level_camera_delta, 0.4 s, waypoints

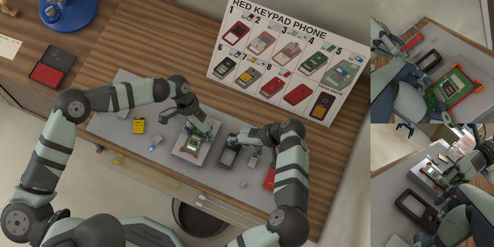R 161 1314 349, -9 97 -21, -91 1 43, 36, tips 13 6 94, 13 73 95, 5 36 62, -8 34 55. L 26 1336 399, -14 96 -23, -90 -3 43, 20, tips 13 -17 91, 14 -61 91, 6 -37 54, -8 -35 48. Base. Camera 2201, -1 95 31, 100 1 0

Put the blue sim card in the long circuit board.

R500500499500500500501t500500500i500499500m500500500r500500500 L500492500500500500499t500499500i500501500m500501507r500501506 B500500500
